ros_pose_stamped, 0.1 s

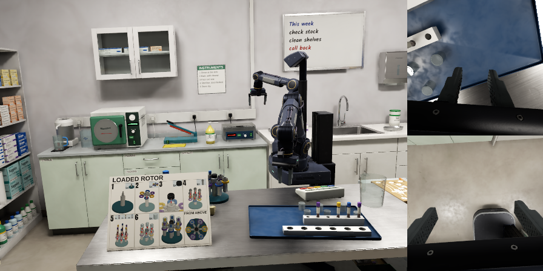R 170 -493 423, 1 -28 -96, -100 -4 0, 110. L 264 661 177, 2 2 -100, 83 -57 0, 36. Base. Camera 662 2105 690, -2 -98 -19, -100 3 -4
right_pose: {position: {x: 0.1695, y: -0.4934, z: 0.4229}, orientation: {x: 0.713, y: -0.687, z: 0.099, w: 0.098}}
right_gripper: {position: 0.1100}
left_pose: {position: {x: 0.2640, y: 0.6606, z: 0.1770}, orientation: {x: -0.885, y: -0.466, z: -0.012, w: 0.007}}
left_gripper: {position: 0.0360}
base: {forward: 0.0000, left: 0.0000, turn_left: 0.000}

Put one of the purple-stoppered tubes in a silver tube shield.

right_pose: {position: {x: 0.1697, y: -0.4934, z: 0.4229}, orientation: {x: 0.713, y: -0.687, z: 0.099, w: 0.098}}
left_pose: {position: {x: 0.2191, y: 0.6943, z: 0.1730}, orientation: {x: -0.877, y: -0.481, z: -0.008, w: 0.005}}
base: {forward: 0.0000, left: -0.0002, turn_left: 0.000}
